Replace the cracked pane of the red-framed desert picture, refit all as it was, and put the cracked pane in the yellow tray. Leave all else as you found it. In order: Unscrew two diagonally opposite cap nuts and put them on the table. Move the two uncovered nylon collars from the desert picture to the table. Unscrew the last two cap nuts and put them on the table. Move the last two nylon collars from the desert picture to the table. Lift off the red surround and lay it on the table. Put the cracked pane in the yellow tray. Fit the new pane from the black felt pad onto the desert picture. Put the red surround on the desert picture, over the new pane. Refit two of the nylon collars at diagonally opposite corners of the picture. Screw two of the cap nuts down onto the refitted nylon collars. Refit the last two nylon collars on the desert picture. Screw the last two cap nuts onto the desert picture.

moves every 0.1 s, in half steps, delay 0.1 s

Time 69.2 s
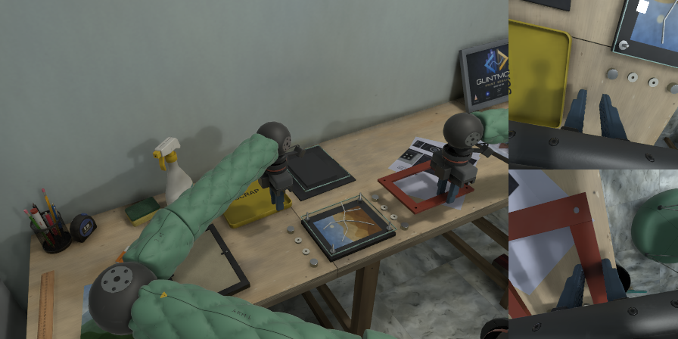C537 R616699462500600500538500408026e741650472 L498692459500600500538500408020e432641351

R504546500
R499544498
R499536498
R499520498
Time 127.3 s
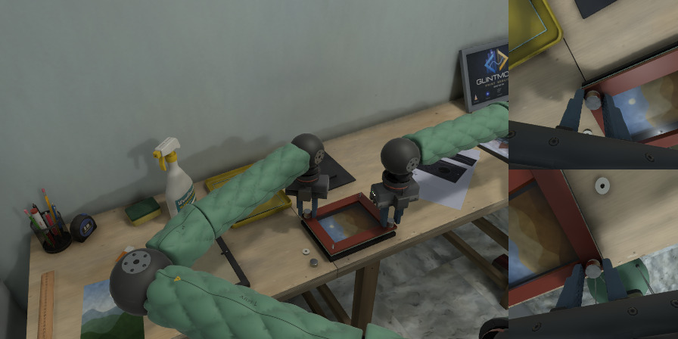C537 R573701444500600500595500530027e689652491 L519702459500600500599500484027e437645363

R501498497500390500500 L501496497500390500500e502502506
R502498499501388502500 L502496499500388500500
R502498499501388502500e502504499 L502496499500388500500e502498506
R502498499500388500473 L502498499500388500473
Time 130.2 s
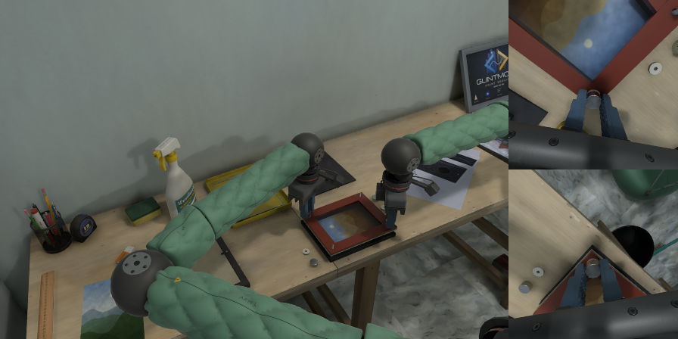C537 R573701444499600500469500405020e689652490 L519702458500600500429500429020e437647363

R504498498500612500500 L502498499500612500500
R503498497500614500500e498502501 L502498499500612500500e504510509
R503498497500612500500 L502498499500612500500e502506506
R501498497498608501500 L501498497500608500500
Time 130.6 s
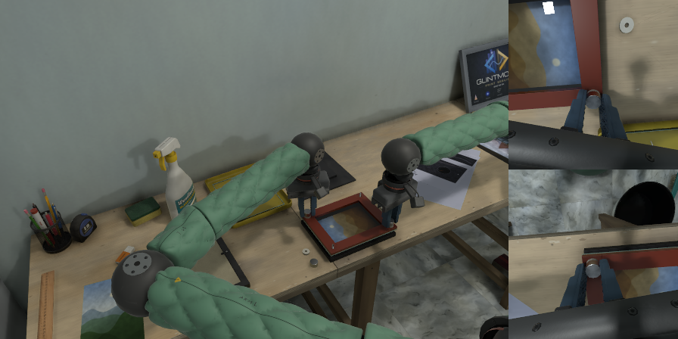C537 R573701444500600501409500458020e689651491 L519702458500600500400500502020e437647363

R501498497498570501500 L501498497500570500500
R501498497500528500500 L501498497500528500500
hold
hold
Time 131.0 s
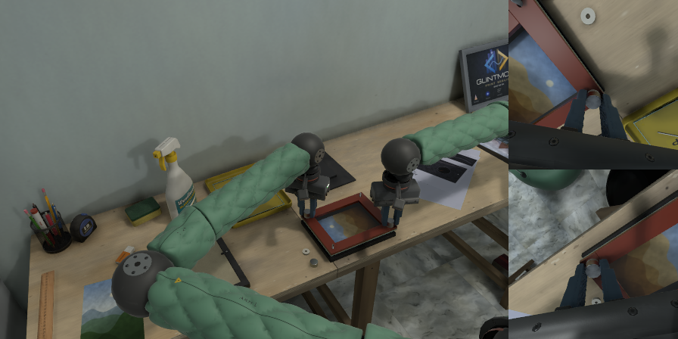C537 R573701444500600501400500499020e689651491 L519702458500600500410500543020e437647363

R501498497500498500510 L502498499500500500510
R501498497500498500508 L502498499500500500507
hold
hold
R502496499500496500500 L501496497500494500500
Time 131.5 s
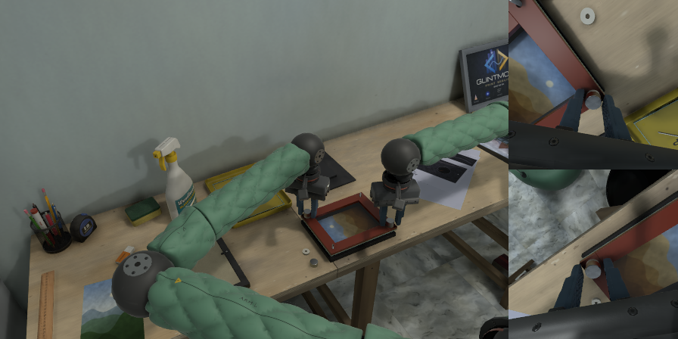C537 R573701444500600501400500498028e689652491 L519702458500600500410500544027e437648363

R502496499500460500500 L501496497500458500500e502498504
R502498499500418500500 L502496499500416500500
R502498499500394500500e500506500 L502496499501394502500
R502498499498390501500 L502498499500390500500
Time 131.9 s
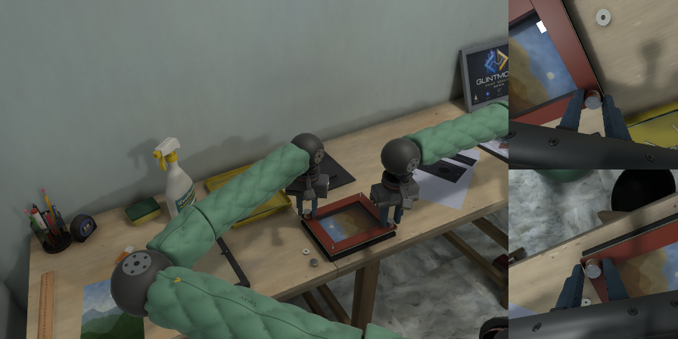C537 R573701444500600501405500469028e689652491 L519702458500600500401500514027e437647363

R502496499498388501500e504504500 L502496499500390500500e502502506
R501498497500386500500 L502498499500388500500
R501498497501388502500 L502496499500388500500
R501498497501390502500e500506500 L501498497500388500500e502504506
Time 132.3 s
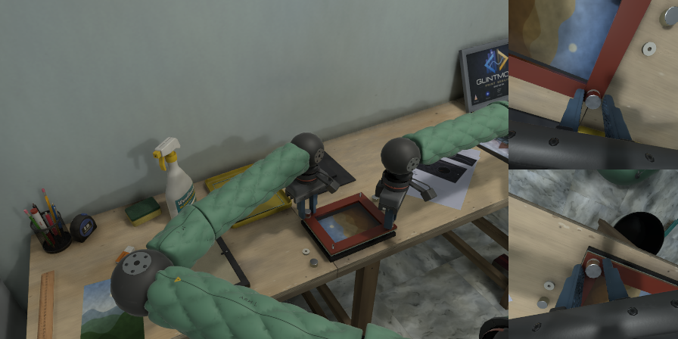C537 R573701444500600500457500410028e689652490 L519702458500600500421500439027e437647363

R502498499500388500500 L502498499500388500500
R502496499500388500500 L502496499500388500500e502500506
R502498499500388500500 L502498499500388500500
R502498499501388502500 L502496499500388500500e502502506
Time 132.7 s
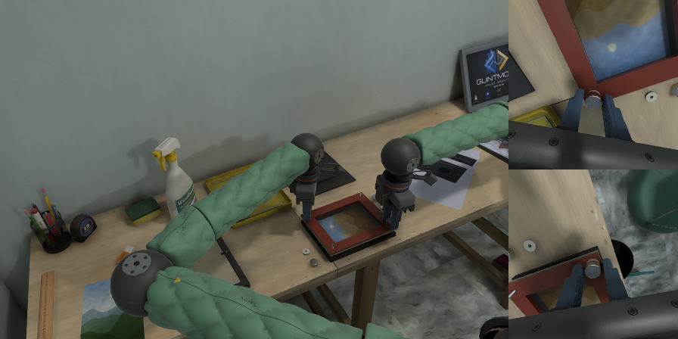C537 R573701444500600499536499407028e689652490 L519702458501600500490500400027e437646363

R502498499501390502500 L504498498500390500500
R502496499500388500500e498502501 L502496499500386500500e502500506
R501498497500388500500 L501498497500388500500
R501498497500388500500 L501498497500388500500e502502506
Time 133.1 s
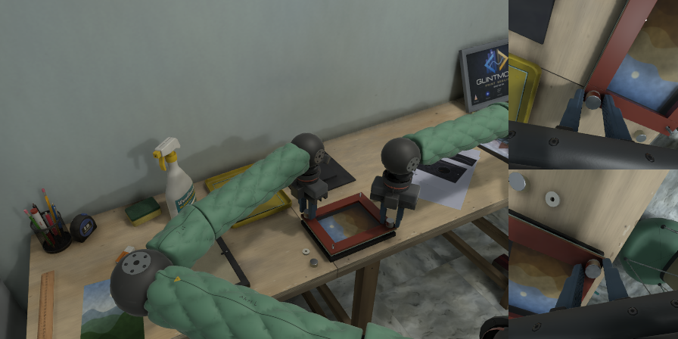C537 R573701444500600499592500461028e689652490 L519702458500600500566500425027e437646363

R502496499501390502500 L502496499500390500500
R502496499501388502500 L502496499500388500500e502498506
R502500499500390500500e496506500 L502498499500390500500
R502498499500386500500 L502496499500388500500
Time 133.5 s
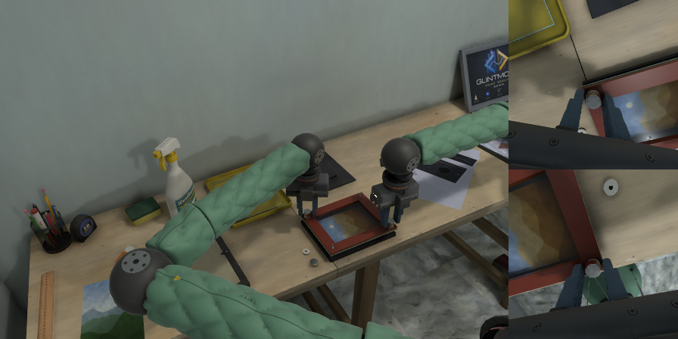C537 R573701444500600500592500540028e689653490 L519702458500600501600500495027e437645363

R502496499500388500500 L502496499500388500500
R501500497500390500500 L501500497500388500500
R499496498501392502472e500504500 L502496499500392500473e502506506
R502496499499424503500 L502496499500424500500
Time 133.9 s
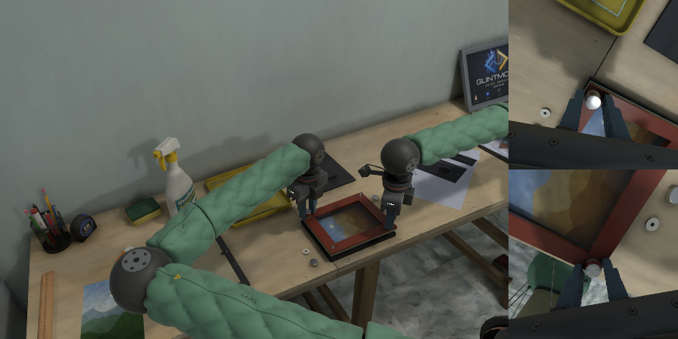C537 R573701444501600500534500594028e688653491 L519702458500600500572500569027e437645363

R504496498500466500500 L502496499500466500500
hold
hold
hold
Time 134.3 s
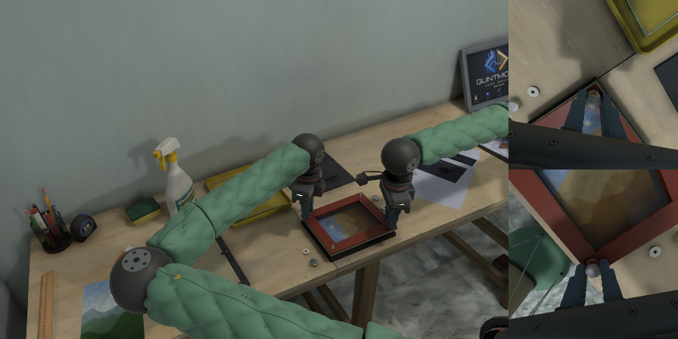C537 R573701444500600500500500600020e689653490 L519702458500600500544500590020e437645363

R501498497500546500500 L502496499500546500500e502502506
R501498497500590500500 L502496499500592500500
R502498499500612500500e497502499 L502496499500612500500
R502498499500612500500 L502496499500610500500
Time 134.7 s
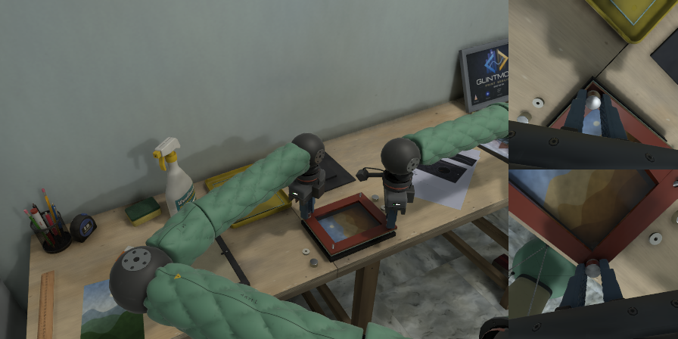C537 R573701444500600500530500595020e689653490 L519702458500600500570500571020e437645363

R502498499500614500500 L502496499500612500500e502504506
R502498499499612498500 L502496499500612500500
R502498499499610498500e496502500 L502496499500610500500
R502498499500612500500 L501496497500614500500
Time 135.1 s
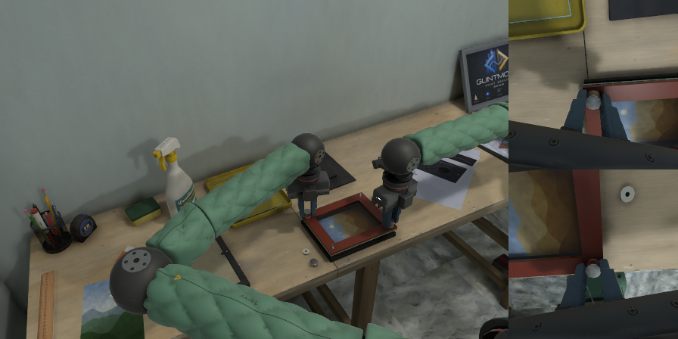C537 R573701444500600500590500544020e689653490 L519702458500600500600500499020e437645363

R502498499502610499500 L501496497500612500500e502508506
R502498499501612497500 L502496499500610500500
R502498499499612498500e498502501 L502496499500610500500e503506507
R502498499499612498500 L502496499500612500500
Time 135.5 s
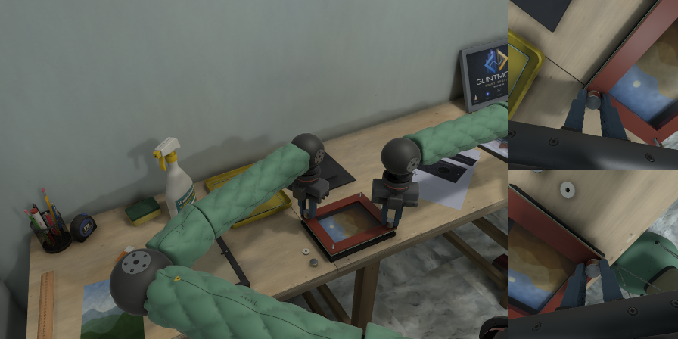C537 R573701444499600500589500455020e689652490 L519702458500600500560500420020e437646363

R502498499499612498500 L502496499500614500500e502502506
R502498499499612498500 L502496499500612500500
R502498499499614498500e498502501 L502496499500612500500
R503498497499610498500 L502496499500610500500
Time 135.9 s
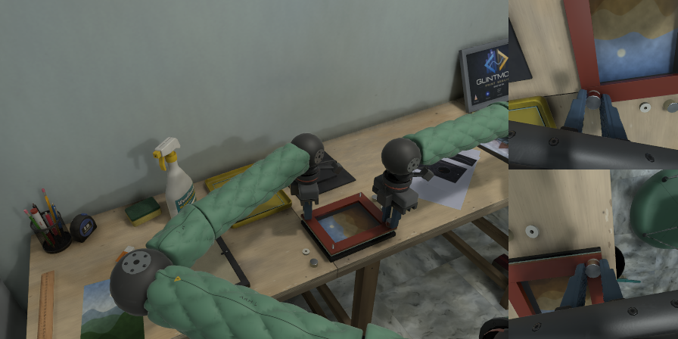C537 R573701444499600500528500404020e689652490 L519702458500600500482500402020e437646363

R503498497499610498500 L502496499500612500500
R503498497497610499500e500504500 L501496497500610500500e502508506
R503498497498612501500 L501496497500612500500
R503498497500610500500 L502496499500610500500e502502506
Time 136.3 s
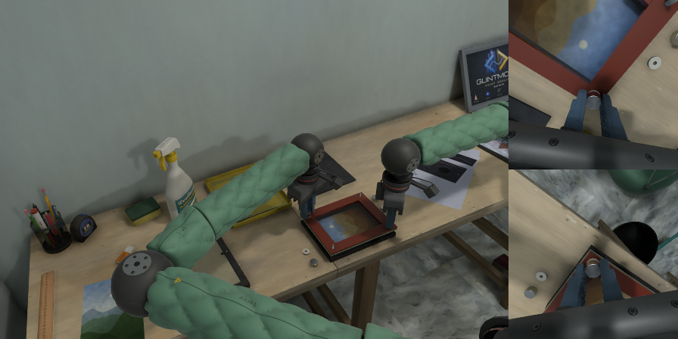C537 R573701444500600500459500409020e689652491 L519702458500600500422500437020e437647363

R501498497500610500500e498506501 L502496499500610500500
R502498499498610501500 L502496499500610500500
R502498499498608501500 L502496499500608500500
R502498499500572500500 L502496499500572500500
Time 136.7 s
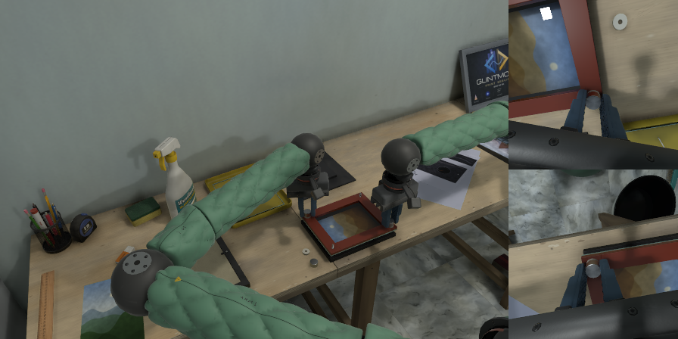C537 R573701444500600501406500466020e689652491 L519702458500600500401500512020e437647363

R502498499500528500500 L502496499500528500500
hold
hold
R501498497500500500510 L502496499500500500510
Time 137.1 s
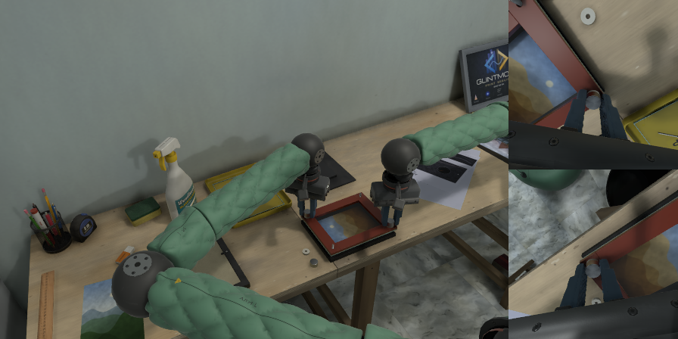C537 R573701444500600500400500498020e689652491 L519702458500600500410500543020e437648363

R501498497500500500508 L502496499500500500507
hold
hold
R502498499500494500500 L501498497500494500500
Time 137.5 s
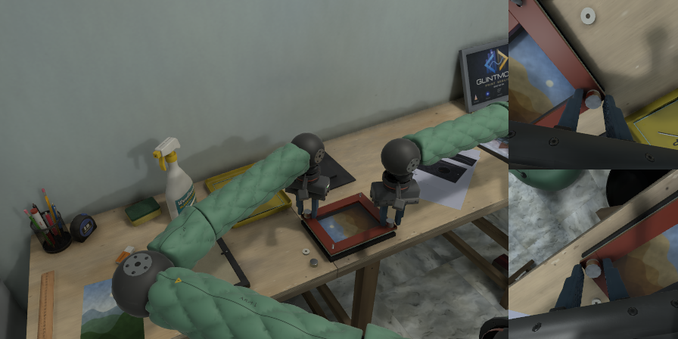C537 R573701444500600500400500498028e689652491 L519702458500600500410500543027e437648363

R502498499500460500500e503500501 L501498497500460500500e502500506
R502496499500418500500 L502496499500418500500
R502496499500392500500 L502496499501392502500
R502498499500390500500e500508500 L502498499501390502500e502502506
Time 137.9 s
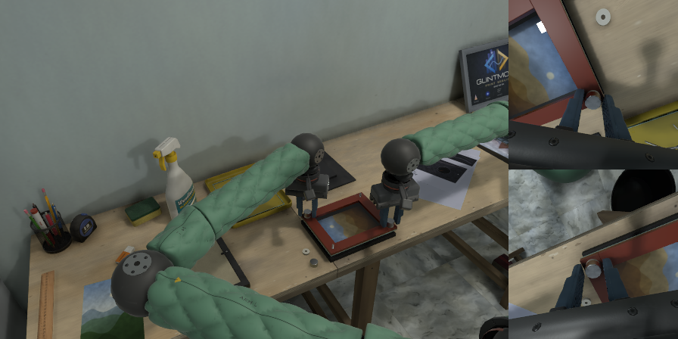C537 R573701444500600500405500469028e689651491 L519702458500600500401500515027e437647363

R502498499500388500500 L502498499500386500500
R501496497500388500500e498502501 L502496499500388500500
R501496497500388500500 L501498497500390500500e502504506
R502498499500386500500 L501496497500386500500
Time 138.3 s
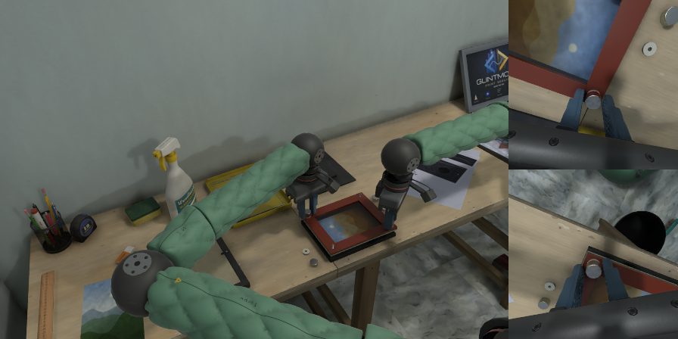C537 R573701444500600500456500410028e689652491 L519702458500600500421500439027e437647363

R502498499498388501500 L502496499500388500500e502498506
R502500499498386501500 L502500499500386500500
R502496499501390502500 L502496499500390500500
R501496497501388502500 L502498499500388500500e502500506
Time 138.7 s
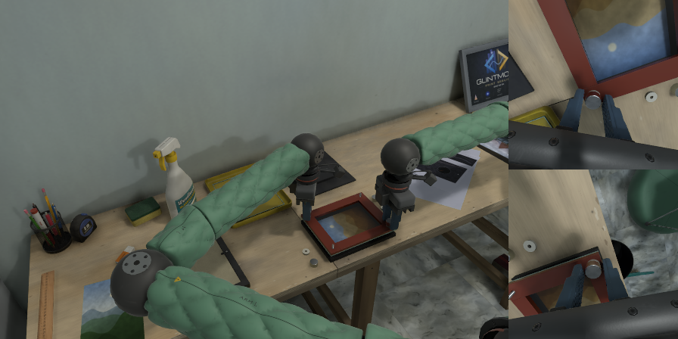C537 R573701444500600499536499407028e689652490 L519702458500600500490500400027e437646363

R501498497500388500500 L502498499500388500500
R502498499500388500500e496502500 L502496499500388500500
R502498499501390502500 L501498497500390500500
R502496499501388502500 L502496499500388500500e502498506
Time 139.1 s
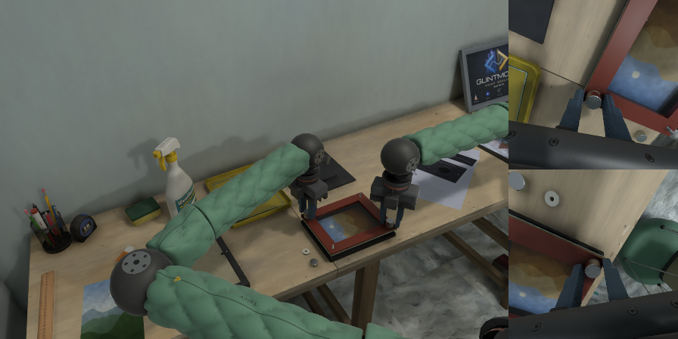C537 R573701444500600499592499462028e689653491 L519702458500600500565500424027e437646363

R502498499500388500500 L502496499500388500500
R501498497500390500500e498506501 L502496499500390500500
R501498497500390500500 L501498497500390500500
R502496499501388502500 L502496499500388500500
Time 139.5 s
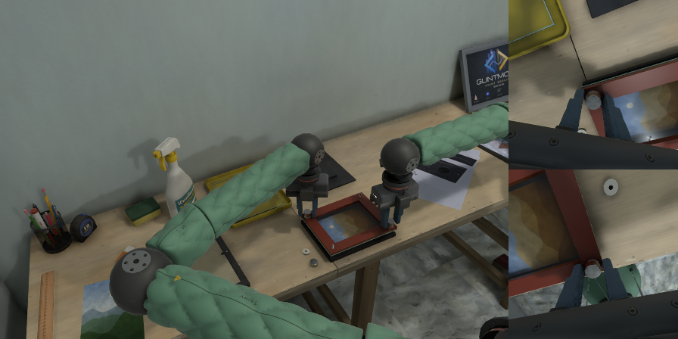C537 R573702444501600500591500541028e689653491 L519702458500600500600500495027e437645363

R502498499500390500500e503504501 L502498499500390500500e502504506
R502498499500388500500 L502496499500388500500
R499496498500390500472 L501496497500390500473e502502506
R501496497498424501500 L502496499500424500500
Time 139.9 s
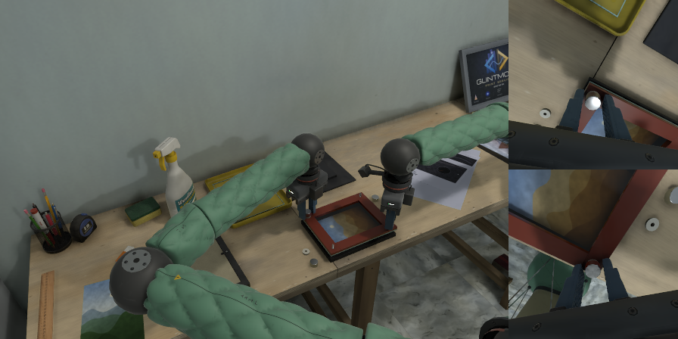C537 R573702444501600500533500594028e689653491 L519702458500600500572500569027e437645363

R502498499500468500500 L502498499500468500500
hold
hold
hold
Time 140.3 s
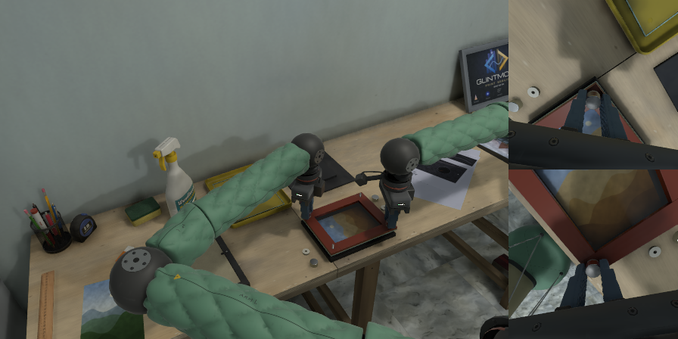C537 R573701444501600500499500600020e688652491 L519702458500600500545500589020e437645363

hold
R502500499500546500500 L502498499500544500500
R502500499500592500500 L502498499500590500500e502506506
R502500499500610500500 L502498499500610500500
R504500498500614500500e504502500 L502498499500612500500e502508506
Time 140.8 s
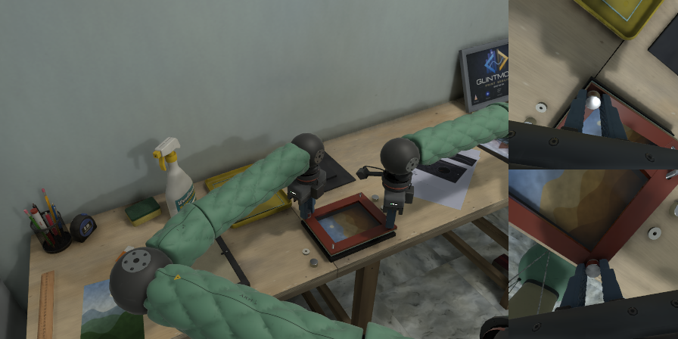C537 R573701444501600500539500592020e688653491 L519702458500600500577500564020e437645363

R504500498500616500500 L502498499500612500500
R504500498500612500500 L502498499500610500500e502504506
R502500499500614500500 L502498499500612500500
R502500499500616500500 L502498499500612500500
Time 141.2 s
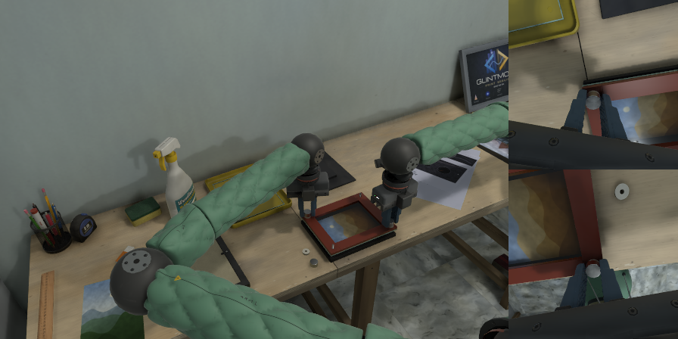C537 R573701444500600500594500535020e689652491 L519702458500600500599500488020e437645363

R502500499500614500500e497504499 L502498499500612500500e503506507
R502500499500612500500 L502498499500610500500
R502500499499614498500 L502498499500612500500
R501500497499614498500e498504501 L502498499500612500500e502508506
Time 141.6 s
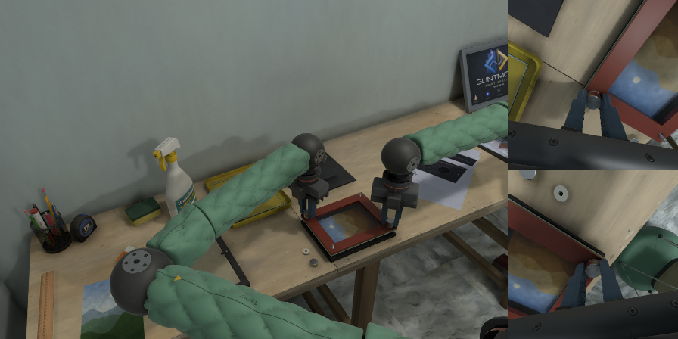C537 R573701444500600500584500446020e689653490 L519702458500600500551500414020e437646363

R501500497499612498500 L502498499500610500500
R501500497499612498500 L502498499500612500500
R502500499499604498500 L502498499500602500500e503508507
R502500499500576500500 L502498499500574500500
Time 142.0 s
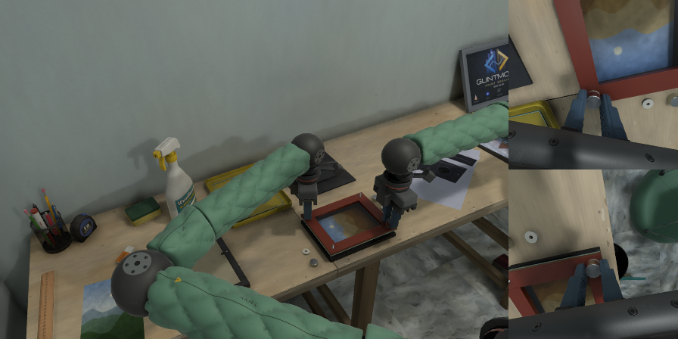C537 R573701444500600500530500405020e689652490 L519702458500600500483500401020e437647363

R502498499500488500500 L502498499500490500500
hold
R502498499500480500500
hold
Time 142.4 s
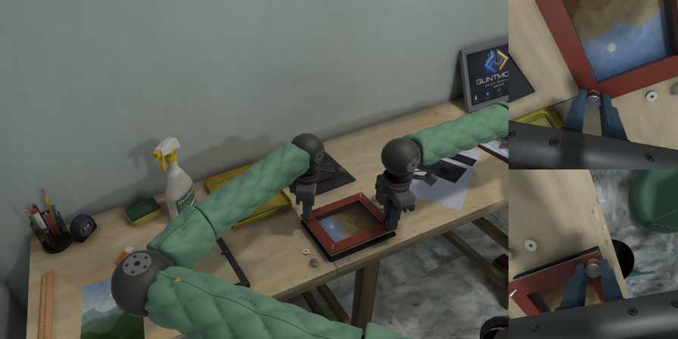C537 R573701444500600500526500404020e689652490 L519702458500600500479500402020e437647363

hold
R501498497500538500500 L501496497500536500500
R501498497500576500500 L501498497500574500500
R502498499500596500500e498502501 L501498497500594500500e500504504
R502498499500592500500 L501498497501592502500
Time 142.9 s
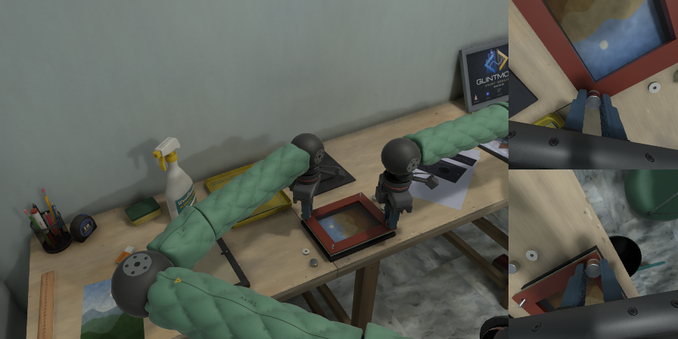C537 R573701444500600500502500400020e689653490 L519702458500600500456500410020e437648363

R502498499500562500500 L501498497501562502500
L501496497500526500500
R500498500500508500500
hold
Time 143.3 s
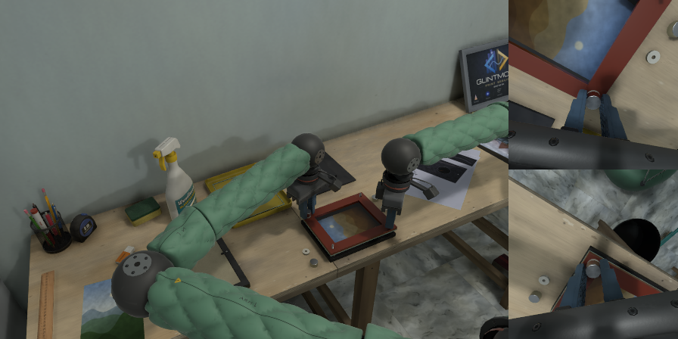C537 R573701444500600500460500408020e689652491 L519702458500600500423500437020e437647363

R500498500500504500513 L501496497500502500513
hold
hold
L502498499500502500500
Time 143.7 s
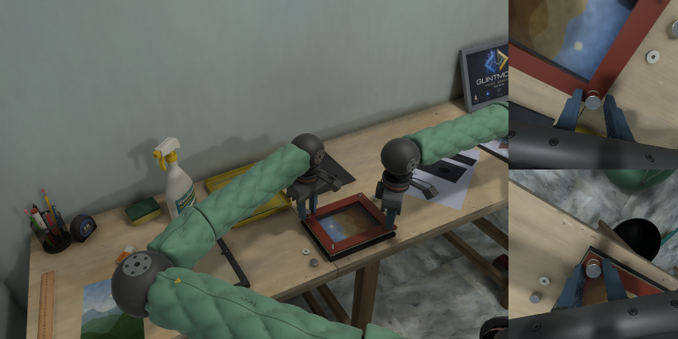C537 R573701444500600500459500409033e689652491 L519702458500600500422500437033e437647363

R502496499 L502496499
R502492499 L502492499
R502486499500498500500 L502486499500498500500
R501476497500490500500 L502476499500490500500
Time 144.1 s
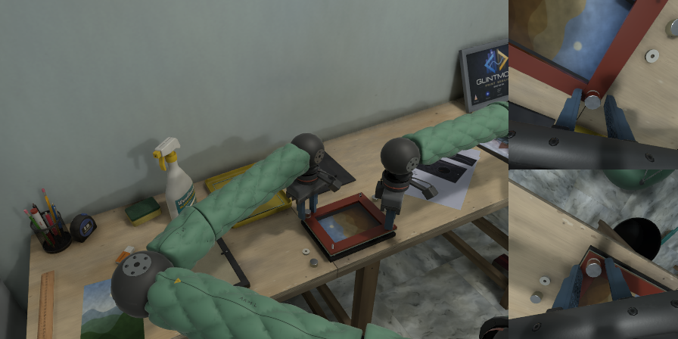C537 R573701444500600500458500409033e689652491 L519702458500600500422500438033e437647363

R502468499500480500500 L503466497500480500500
R505466511501468502500 L501464487500468500500
R507472527501460502500 L499472470500458500500e494490485
R509484555500454500500 L492482443500452500500e484492461
